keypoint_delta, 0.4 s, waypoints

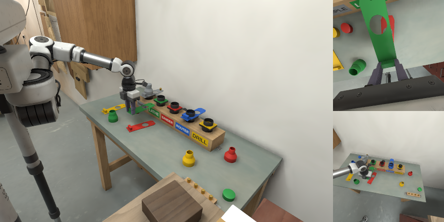R -169 524 920, 1 100 0, 69 -1 -72, 33. Base. Camera 640, 2 49 87, 100 -3 0

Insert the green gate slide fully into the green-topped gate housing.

R510505529506499492489500509 B500500500
